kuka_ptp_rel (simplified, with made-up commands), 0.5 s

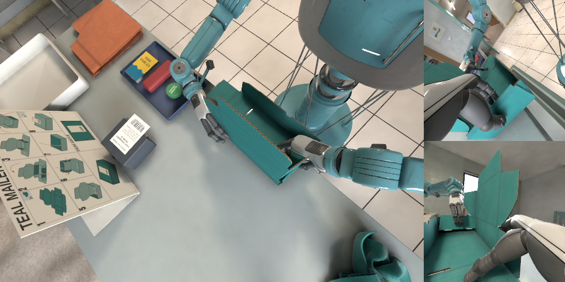R joints 30 25 -22 65 110 -67 -54, 484 -126 832, -21 75 -63, 68 57 45, 96, tips 30 -14 121, 21 96 127, 4 106 125. L joints 46 41 -58 109 69 -58 -42, 429 94 850, 20 -3 -98, -1 100 -3, 34, tips 13 -22 124, 21 -71 124, 4 -71 124. Torso joints 311. Base. Camera 621 90 1463, -10 -32 -94, -71 69 -15

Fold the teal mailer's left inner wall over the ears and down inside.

R: GRIP(95.7)
R: SET_thumb({thumb_x 1.0, thumb_y 2.2, thumb_z 0.2})
R: SET_index({index_x -0.2, index_y 2.1, index_z -0.7})
L: PTP_REL {A1 0.09, A2 -0.37, A3 -0.13, A4 -0.07, A5 -0.33, A6 -0.09, A7 0.33}
L: GRIP(19.6)
L: SET_thumb({thumb_x -0.2, thumb_y -4.8, thumb_z -1.9})
L: SET_index({index_x -0.1, index_y 1.7, index_z -0.6})
L: SET_middle({middle_x 0.8, middle_y 1.3, middle_z -0.8})
